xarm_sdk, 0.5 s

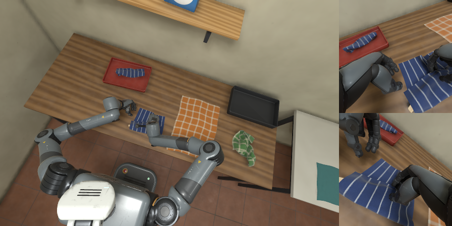R 497 -5 32, -14 10 -99, 99 7 -14, 20, tips 17 28 124, 25 65 125, 6 66 125, -13 40 67. L 527 131 67, -24 -36 -90, -96 -2 26, 30, tips 17 -24 123, 26 -70 124, 6 -70 124, -13 -40 67. Base. Camera 201 -104 1146, 35 0 -94, 30 -95 11
right.set_servo_cartesian([497.0, -4.6, 32.1, -172.1, -6.1, 93.3])
right.set_gripper_position(181)
right.move_thumb(16.9, 28.5, 123.9)
right.move_index(25.2, 65.3, 124.9)
right.move_middle(5.6, 65.6, 124.8)
right.move_ring(-13.1, 40.3, 66.7)
left.set_servo_cartesian([527.5, 130.6, 66.9, 163.8, -19.7, -82.9])
left.set_gripper_position(263)
left.move_thumb(17.0, -24.0, 123.3)
left.move_index(25.7, -70.2, 124.0)
left.move_middle(5.6, -70.3, 124.3)
left.move_ring(-13.1, -39.9, 66.8)
base.move(0.0, 0.0, 0.0)

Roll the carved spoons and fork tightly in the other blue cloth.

right.set_servo_cartesian([503.0, -4.1, 32.9, -172.1, -6.1, 93.3])
right.set_gripper_position(14)
right.move_thumb(16.9, 37.7, 123.9)
right.move_index(23.6, 53.8, 125.0)
right.move_middle(5.6, 54.9, 124.9)
right.move_ring(-13.1, 40.3, 67.4)
left.set_gripper_position(266)
left.move_thumb(17.1, -23.8, 123.1)
left.move_index(25.6, -70.9, 124.6)
left.move_ring(-13.1, -40.2, 67.3)
base.move(0.2, 0.0, 0.0)
